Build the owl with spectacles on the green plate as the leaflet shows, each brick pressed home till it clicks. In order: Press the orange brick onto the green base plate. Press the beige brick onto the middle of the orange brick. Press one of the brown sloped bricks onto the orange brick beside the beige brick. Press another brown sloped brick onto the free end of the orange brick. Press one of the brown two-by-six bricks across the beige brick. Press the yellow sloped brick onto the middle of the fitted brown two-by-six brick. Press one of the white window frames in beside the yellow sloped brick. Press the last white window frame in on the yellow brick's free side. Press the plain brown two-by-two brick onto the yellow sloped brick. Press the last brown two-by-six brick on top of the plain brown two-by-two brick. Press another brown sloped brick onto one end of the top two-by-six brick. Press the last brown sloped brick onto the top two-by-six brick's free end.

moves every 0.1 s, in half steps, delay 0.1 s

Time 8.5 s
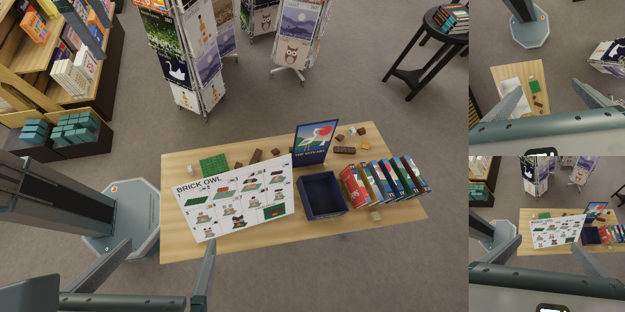C562 R470592257503582557600500495128e388555192 L411587388500600500488500599128e378533466

B499535454
B499539449
B499543445
B499547440
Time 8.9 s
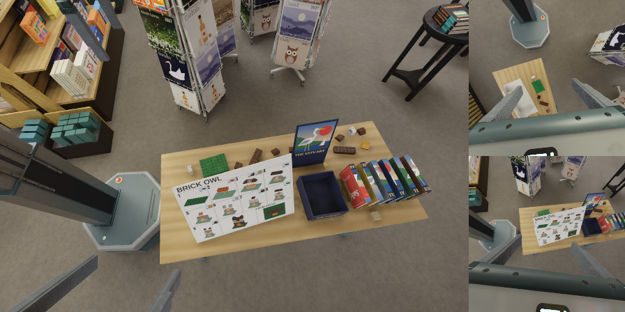C562 R455592248511582556598500481128e365555196 L416587386500600500503500600128e395533468

B500551435
B500554431
B500556427
R500498503 B500559424
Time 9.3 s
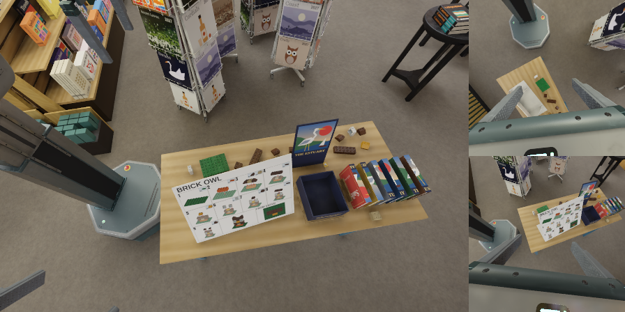C562 R433592240522582553592500461128e334555207 L423587383500600500523500597128e418533467

B500561421
B500563418
B501565416
B501566415
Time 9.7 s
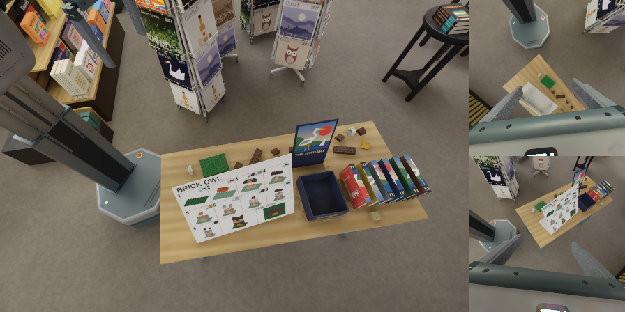C562 R405592235534582546580500440128e302555228 L429587377500600500545500589128e445533460

B501567413
B500567413
B501568412
B501568413
